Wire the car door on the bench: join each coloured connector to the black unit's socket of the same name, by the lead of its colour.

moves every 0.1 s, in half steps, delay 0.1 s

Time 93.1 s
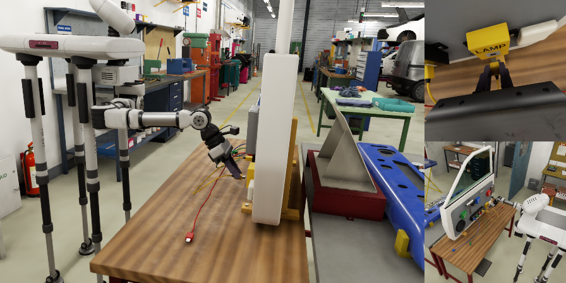C517 R528610508559579486477500403019e405570539

R501500498
R504500498
R508500496502498501500
R510500497
R512500497
R512500497
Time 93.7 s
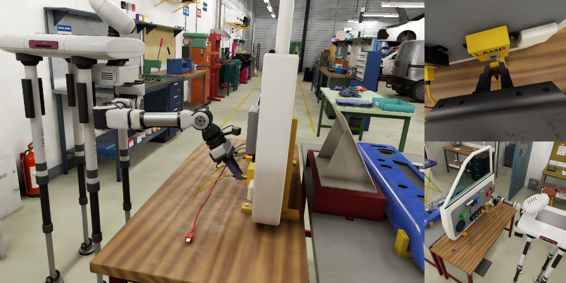C517 R529610507559580487478500402019e407570539

R512500497
R512500497
R515500497
R516500495
R519500495
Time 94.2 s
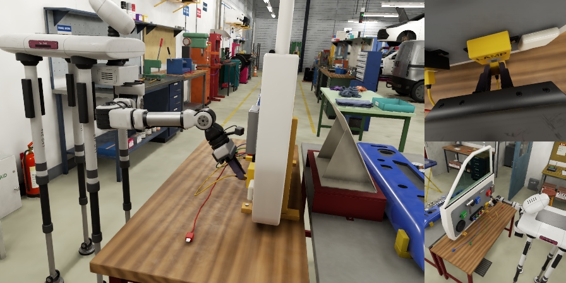C517 R531610507558580487478500402019e410570539

R522502494
R525502494
R522502494
hold
R519502495496500495500
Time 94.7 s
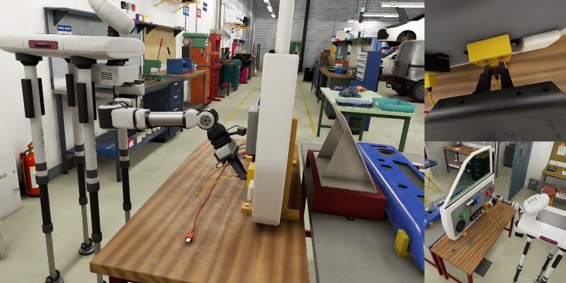C517 R532610507557581487478501403019e412570539

R515502497
R510502497
R506500499
R503500500
R499500502
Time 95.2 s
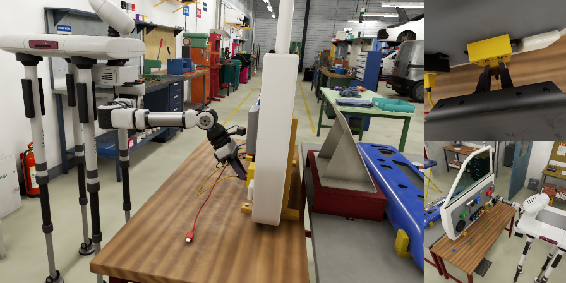C517 R532610507558580487478500403019e411570539

hold
R499500502
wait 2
R499500502500500500513
R497498500
R488482503
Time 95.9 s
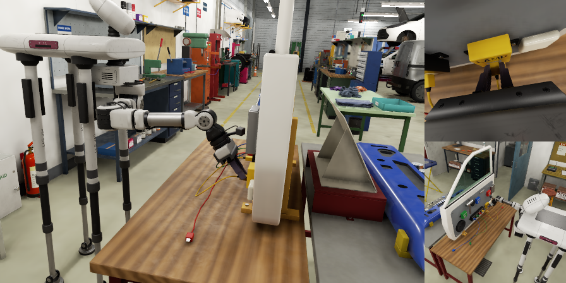C517 R532610507559579486477500403019e410570539

R478466506
R474464501500508500500
R476476495500518500500
R472490481502528501500
R464500468502536501500
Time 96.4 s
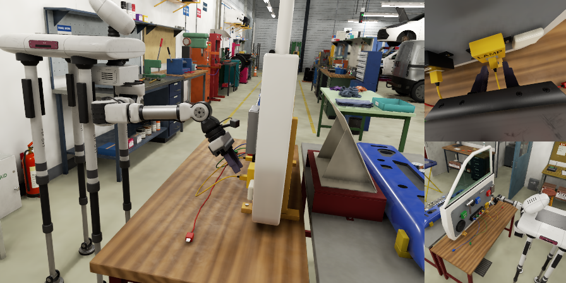C517 R527604506558579481469500405032e405566539

R460510460500540500500
R461514455500540500500
R463518454500540500500
R461520452502540501500
R459524451500540503500
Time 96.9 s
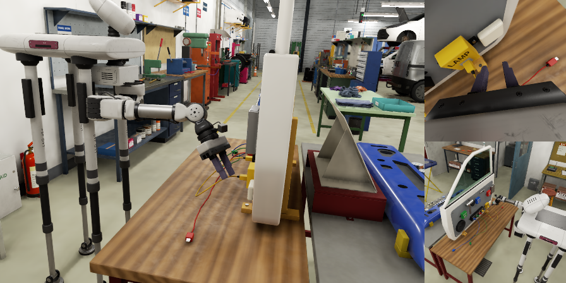C517 R517607495548580463438501422032e401562540

R461522450499540502500
R461522452500540500500
R459522451500540500500
R459524451502540501500
R459522451502540501500
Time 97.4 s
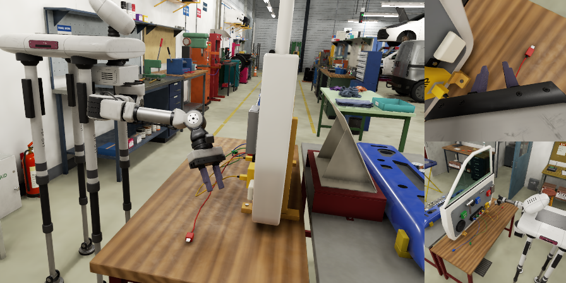C517 R506613480529580448412500452032e403562540

R460522454500540500500
R460522454500542500500
R460524454500540500500
R461524455500540500500
R460526457499540502500
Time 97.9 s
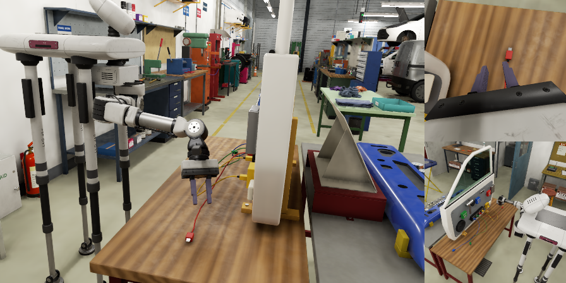C517 R497619469511581442401501483032e407563539

R465530460502540501500
R474532468502534501500
R483532477500528500500
R489532484500516500500
R496530489500506500500
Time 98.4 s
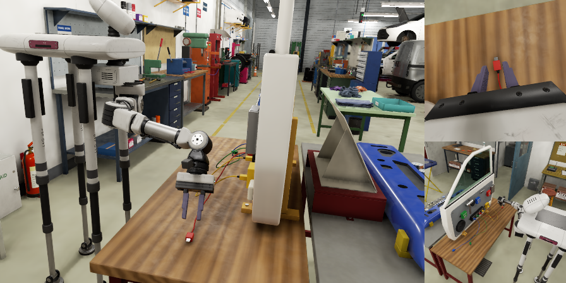C517 R490627460492581442401500514032e415568539

R501518496
hold
hold
hold
R498520493500502500500
R499538489
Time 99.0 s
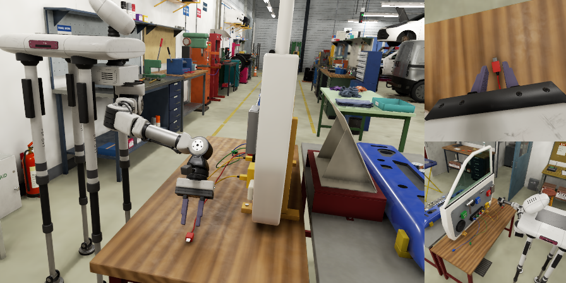C517 R489630459492581442401500515032e417570539

R499544489
R500534493
R500520497
hold
hold
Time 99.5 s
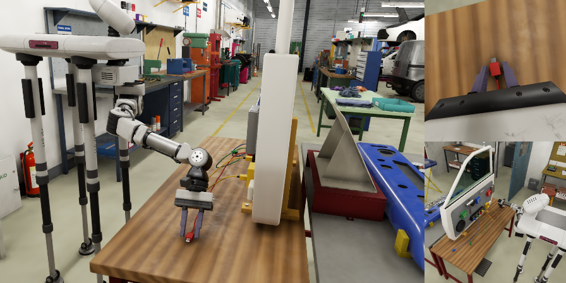C517 R489639457491581442401500516032e419575540

R500500500500500500468
hold
hold
hold
hold
hold
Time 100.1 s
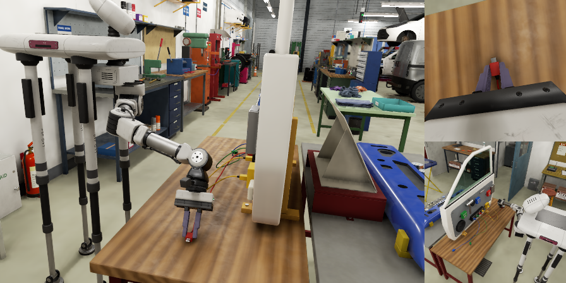C517 R489639457491581442401500515019e419575540

R500496500
R500482500
R502466501500496500500
R505454506500486500500
R510450513500476500500
R516442522500468500500
